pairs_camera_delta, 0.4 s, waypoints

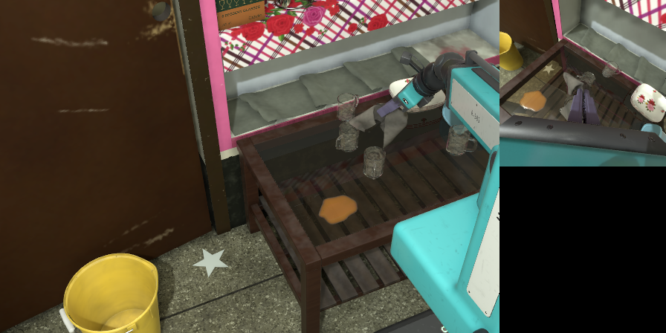R 373 -156 1639, -39 30 87, 65 -58 49, 3. Camera 1707, -7 -72 -69

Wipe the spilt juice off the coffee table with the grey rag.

position x=-72 y=+52 z=-28 rotation rx=-4.2 ry=-10.0 rz=-13.6 grip=-3
